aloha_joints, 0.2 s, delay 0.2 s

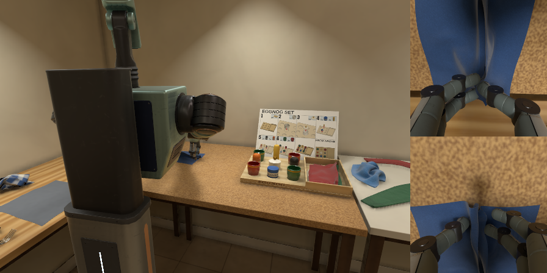R joints 62 -20 30 -7 -93 -155, 655 -25 20, -1 3 -100, -99 14 1, 25, tips 0 -22 148, 12 26 147, -12 15 147. L joints 61 -8 43 -4 -103 -2, 678 154 59, 1 0 -100, -99 14 -1, 0, tips 0 7 143, 12 -6 145, -12 -6 145. Torso joints 630. Base. Camera -596 -389 510, 93 23 -28, 23 -97 -2
[1.061, -0.147, 0.745, -0.075, -1.801, -0.031, 0.00, 0.000, 0.007, 0.143, 0.012, -0.006, 0.145, -0.012, -0.006, 0.145, 1.089, -0.342, 0.521, -0.122, -1.626, -2.702, 0.19, 0.000, -0.022, 0.148, 0.012, 0.026, 0.147, -0.012, 0.015, 0.147, 0.630, 0.000, 0.000, 0.000]

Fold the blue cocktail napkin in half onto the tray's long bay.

[1.061, -0.147, 0.744, -0.074, -1.801, -0.031, 0.00, 0.000, 0.003, 0.142, 0.012, -0.002, 0.144, -0.012, -0.003, 0.144, 1.089, -0.341, 0.507, -0.117, -1.627, -2.702, 0.01, 0.000, 0.004, 0.138, 0.012, 0.026, 0.146, -0.012, 0.015, 0.147, 0.629, 0.000, 0.000, 0.000]
